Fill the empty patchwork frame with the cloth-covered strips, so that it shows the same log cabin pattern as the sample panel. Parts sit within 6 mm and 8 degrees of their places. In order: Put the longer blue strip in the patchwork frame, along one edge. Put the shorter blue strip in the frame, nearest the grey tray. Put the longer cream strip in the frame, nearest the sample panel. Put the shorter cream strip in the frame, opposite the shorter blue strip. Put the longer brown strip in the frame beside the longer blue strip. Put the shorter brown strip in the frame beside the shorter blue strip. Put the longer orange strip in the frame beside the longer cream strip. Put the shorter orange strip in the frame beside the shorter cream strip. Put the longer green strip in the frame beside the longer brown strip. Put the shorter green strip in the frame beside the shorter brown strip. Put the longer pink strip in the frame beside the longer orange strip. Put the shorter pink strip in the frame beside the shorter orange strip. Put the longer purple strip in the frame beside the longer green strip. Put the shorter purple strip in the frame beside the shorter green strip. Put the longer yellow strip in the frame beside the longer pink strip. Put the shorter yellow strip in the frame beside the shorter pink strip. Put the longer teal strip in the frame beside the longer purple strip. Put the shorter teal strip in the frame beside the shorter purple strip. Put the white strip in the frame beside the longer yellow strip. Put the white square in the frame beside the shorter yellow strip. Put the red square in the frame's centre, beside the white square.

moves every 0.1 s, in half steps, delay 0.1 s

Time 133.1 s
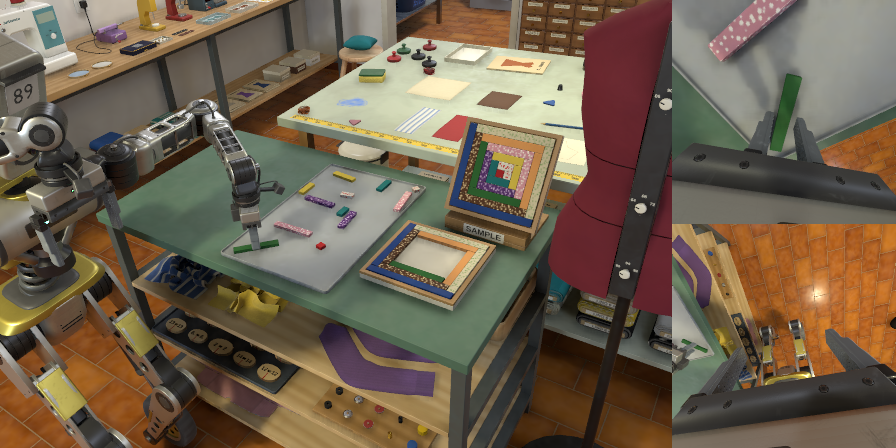C534 R381643456500600500445500416110e312603439 L426729568500600500520500402029e392664630

L500504500
hold
hold
L500500500500500500471
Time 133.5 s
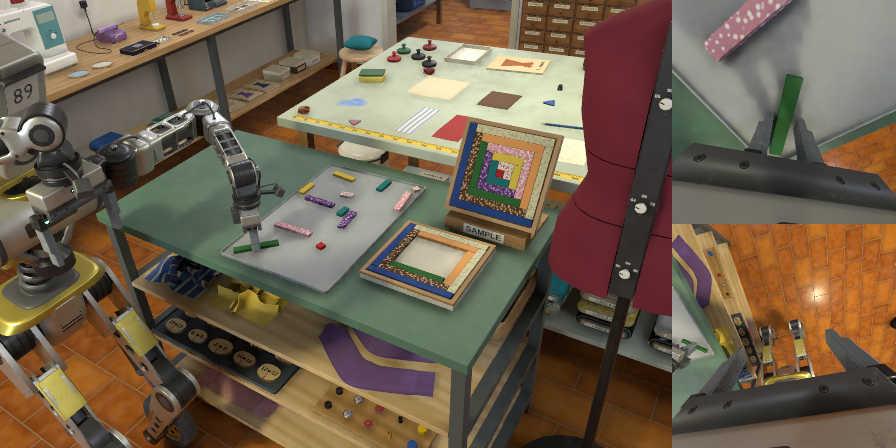C534 R381643456500600500445500416110e312603439 L426730568500600500520500402029e392664630

hold
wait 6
L502498500
hold
hold
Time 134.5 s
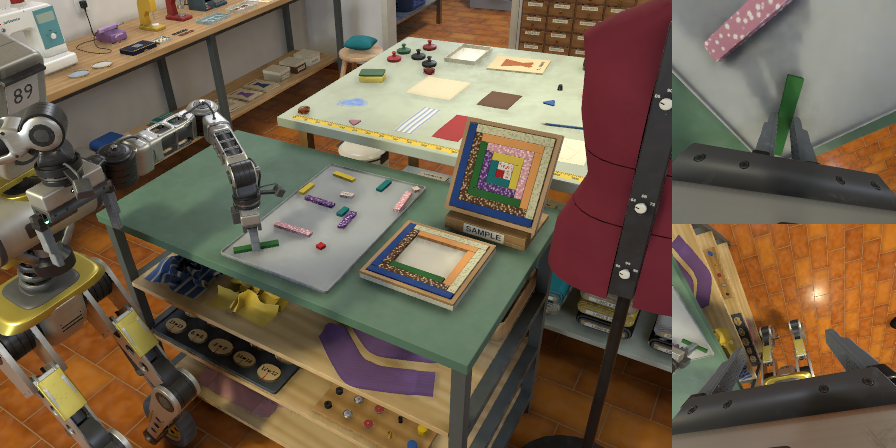C534 R381643456500600500445500416110e312603439 L426730568500600500520500402018e392664630

hold
L500484500
L502466500500498500500
L512452501500494500500
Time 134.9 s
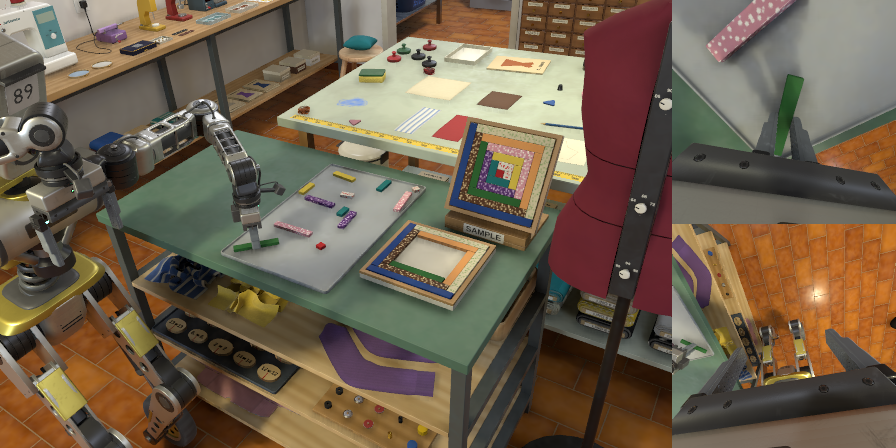C534 R381643456500600500445500416110e312603439 L426728568500600500521500402018e392664630

L526446503500490500500
L550444506500484500500
L570448509500476500500
L588466512500468500500
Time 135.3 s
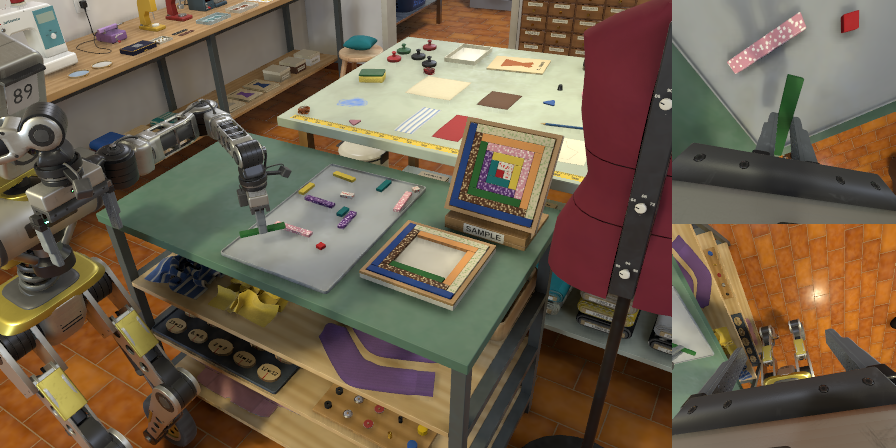C534 R381643456500600500445500416110e312603439 L434716569500600500530500405018e393664630

L598484513500464500500
L602494513500464500500
L603498515502464498500
L603498515502462498500
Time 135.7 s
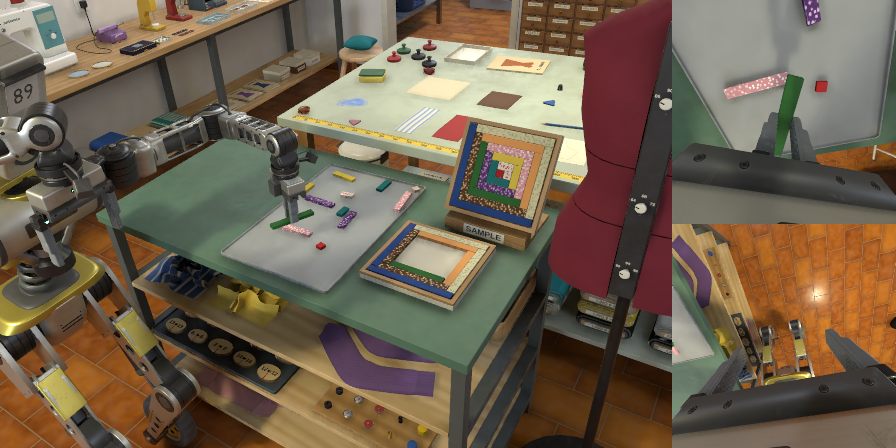C534 R381643456500600500445500416110e312603439 L454712572499600499553500415018e402665623

L604496513500462498500e549498446
L606496513500462498500e549494438
L603496515502464498500e549496428
L586498512502470498500e541498432
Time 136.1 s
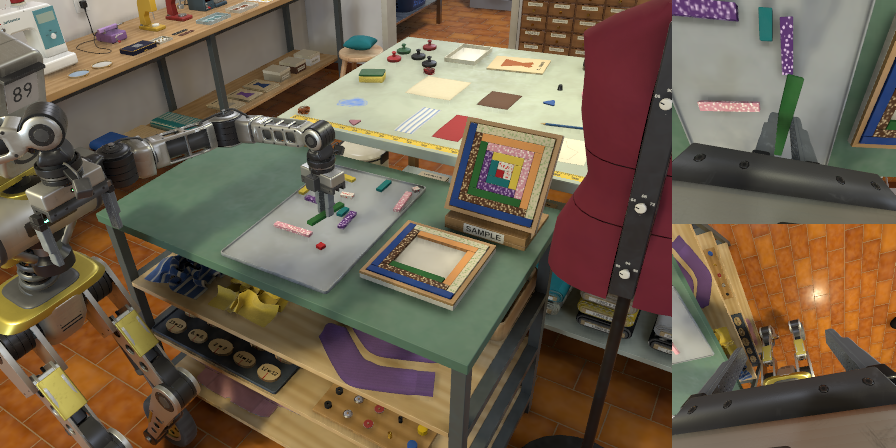C534 R381643456500600500445500416110e312602439 L476712575499600499575500433018e412665611

L564498509502478498500e531496439
L536498506502488496500e516496467
Le504498490
L502502502
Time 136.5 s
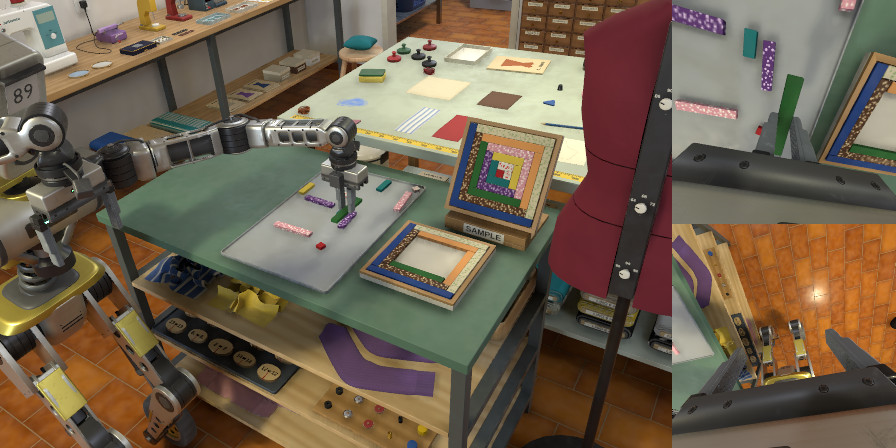C534 R381643456500600500445500416110e312603439 L487711576500600500583500444018e419664598

L500502502500500500500
hold
hold
B501500500
B508500500
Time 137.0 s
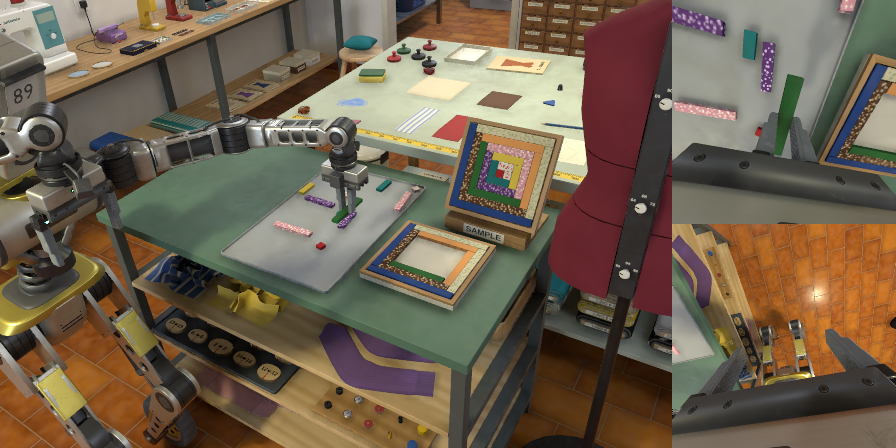C534 R381643456500600500445500416110e312603439 L487711577500600500583500444018e419664599

B521500499
B536500498
L504502496 B548500497
B556500497
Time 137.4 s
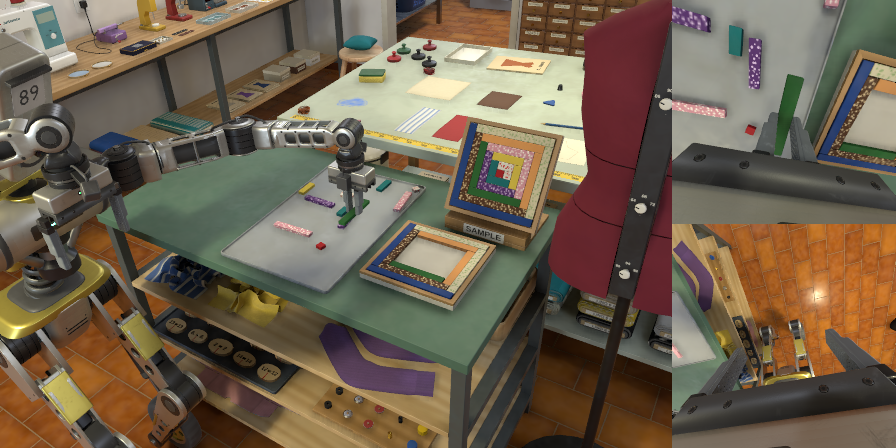C534 R387643452500600500445500417110e319603434 L494711572500600500583500444018e426664594

B561500496
B561500496
B557500497
B548500498
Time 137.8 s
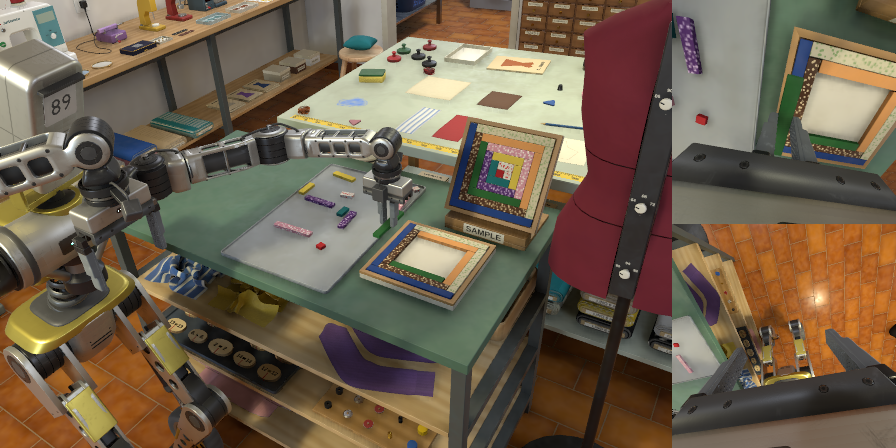C534 R407643437500600500444500417110e339603421 L515711556500600500582500443018e448664579

B537499498
B523499498
hold
hold
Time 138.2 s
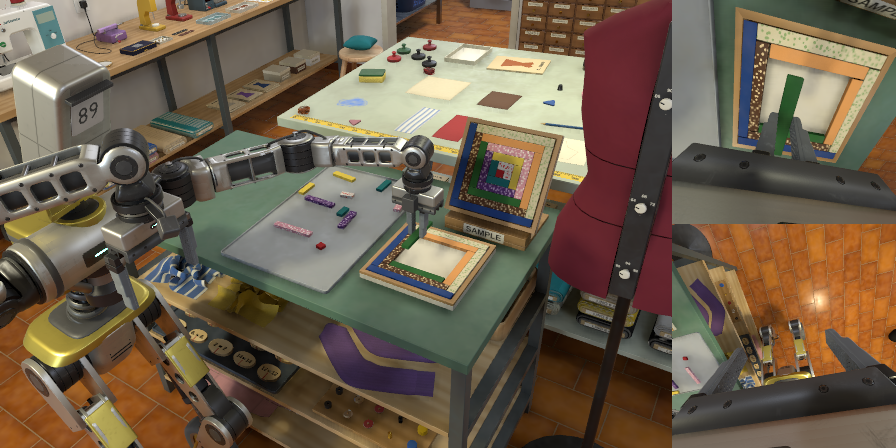C534 R421643427500600500443500418110e352603411 L530711545499600500582501443018e462664568

L498498504 B500500500
L495498516500498500500
L493500528500496500500
L491498524
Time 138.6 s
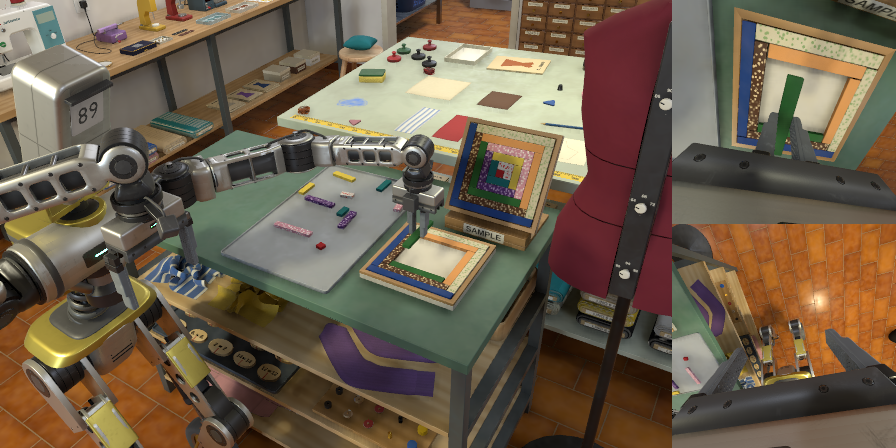C534 R421643427500600500443500418110e352603411 L529711546500600500582500443018e462664569

L496498510
hold
hold
hold
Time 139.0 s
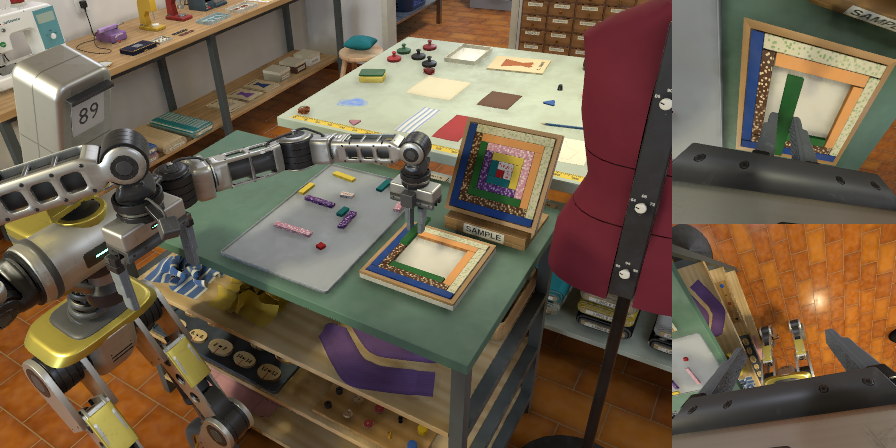C534 R421643427500600500443500418110e352603411 L528711549500600500583500444018e461664572

L485540511512498509500
L473574519521498515500
L479572515522500511500
L492544506512500501500
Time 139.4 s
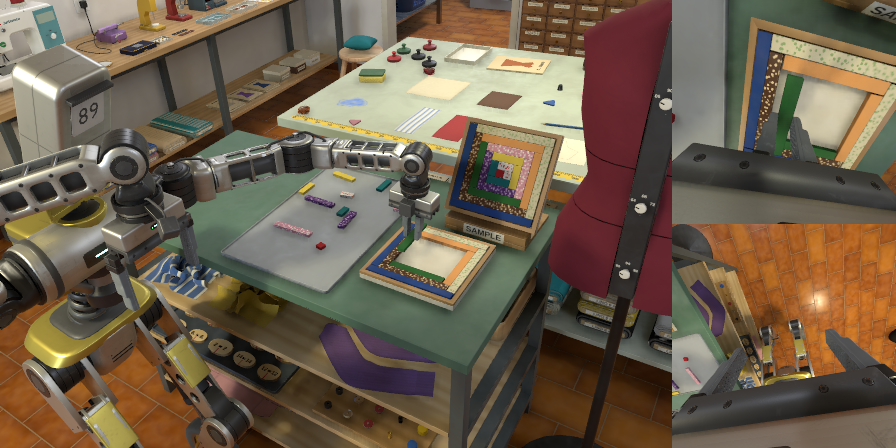C534 R421643427500600500443500418110e352603411 L526719551494600508583509445018e461667571

L498522498506500496500
L498510496500500498500
L498508496492500506500
L500508500486500509500
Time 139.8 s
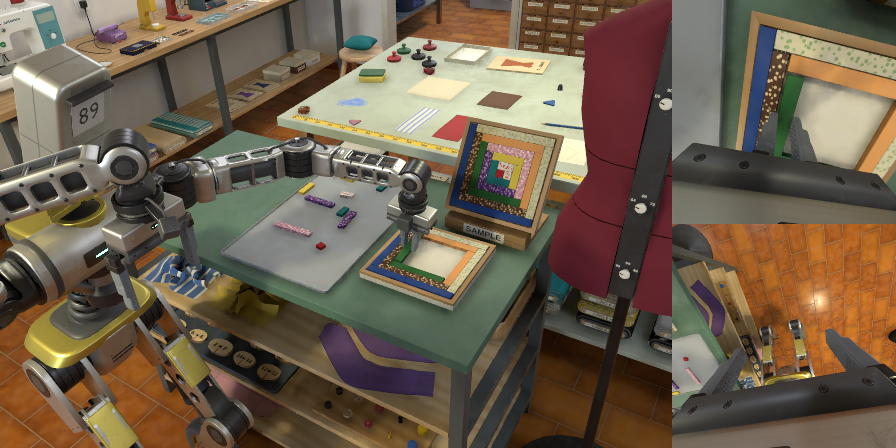C534 R421643427500600500443500418110e352603411 L524725551494599513583512446018e461669571

L500506500490500508500
hold
hold
L500500500500500500511
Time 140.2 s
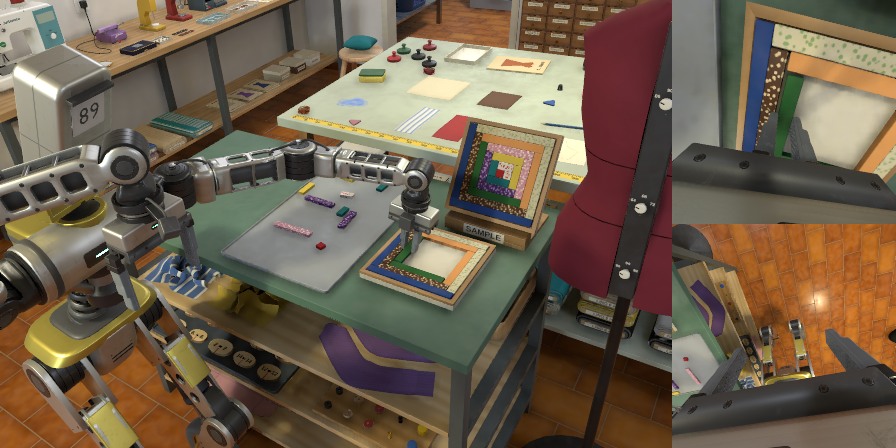C534 R421643427500600500443500418110e352603411 L524726551490599507583512445018e462669569

hold
hold
hold
L498500502
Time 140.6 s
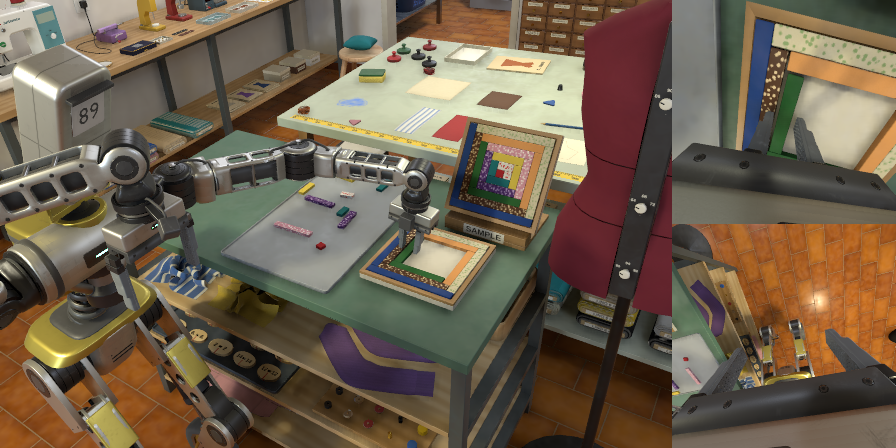C534 R421643427500600500443500418110e352603411 L524726551490599507583512445029e462669569

L492500506
L486500509
L490500508
hold
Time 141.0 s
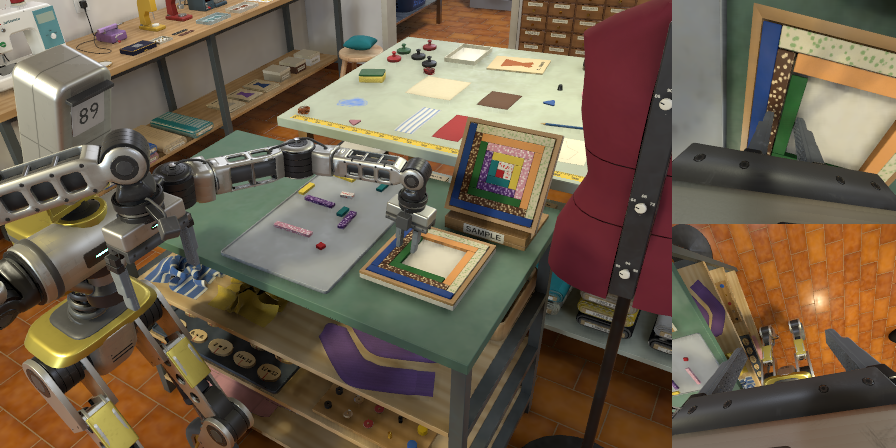C534 R421643427500600500443500418110e352603411 L522726552490599507583512445029e460669572

hold
L502500498
L504496496498500498500
L508482494493500488500
L506466496487502481500
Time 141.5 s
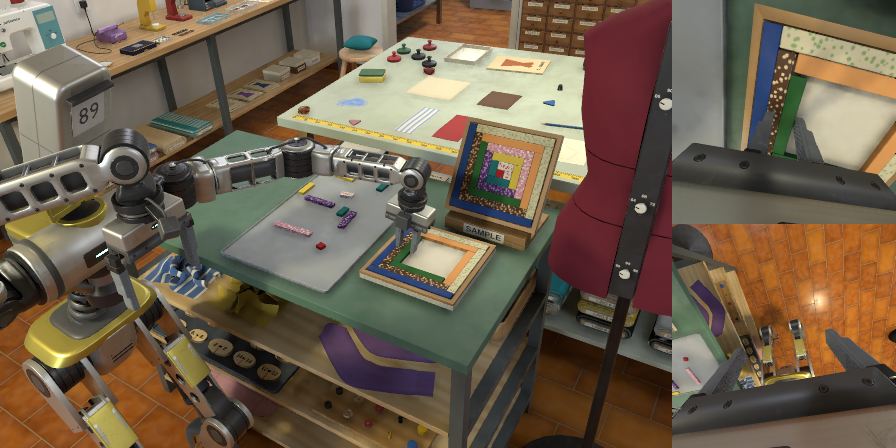C534 R421643427500600500443500418110e352603411 L523726552490599506583512445029e460669572

L496454502489506485500
L484450507496510494500
L467450515500518498500
L455456522500526500500
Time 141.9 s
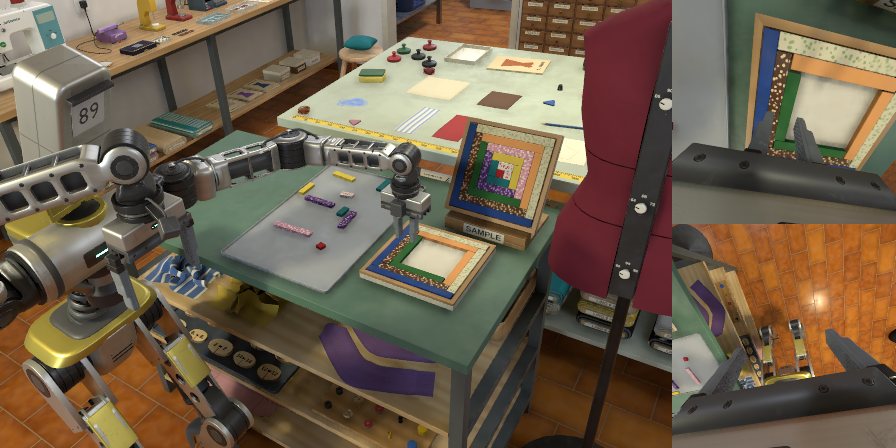C534 R421643427500600500443500418110e352603411 L522717552500600500581500441029e456667580

L443474527500532502500
L437494529500538502500
L434504531500540502500
L433504531500538502500
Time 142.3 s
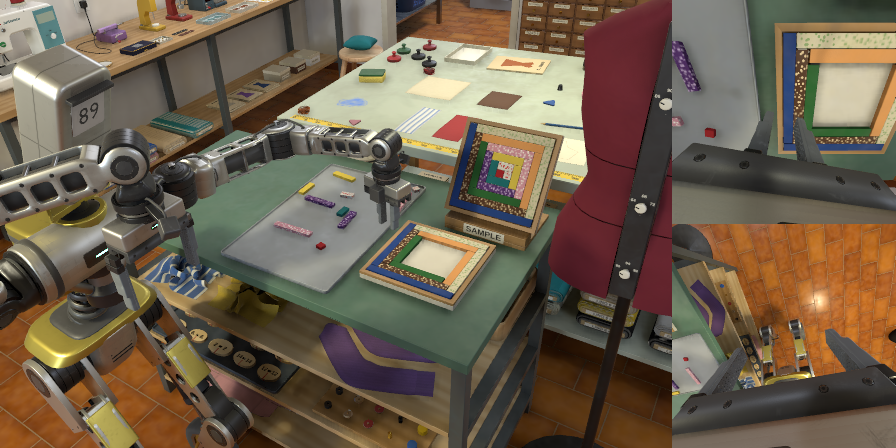C534 R421643427500600500443500418110e352603411 L511711557500600500565500424029e447665591

L433502531500538502500
L433502531500540500500
L434502531498540500500e438494543
L434504531500538502500e438498537
